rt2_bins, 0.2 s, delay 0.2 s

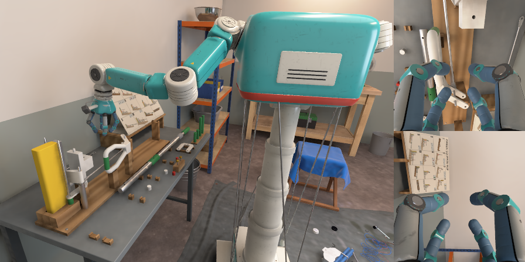R 307 125 470, 3 100 -2, 71 0 70, 42, tips 0 -28 123, 28 0 123, 0 28 123, -28 0 123. L -154 711 253, 3 13 -99, -55 83 10, 37, tips 0 25 123, 26 0 123, 0 -25 123, -25 0 123. Base. Camera -920 295 584, 93 7 -37, 9 -99 4

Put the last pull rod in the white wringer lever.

0 128 128 128 128 128 128 170 128 128 128 128 128 128 128 128 128 128 128 128 147 164 138 146 124 127 180 128 128 128 128 128 128 128 128 128 128 128 128 128 128 128
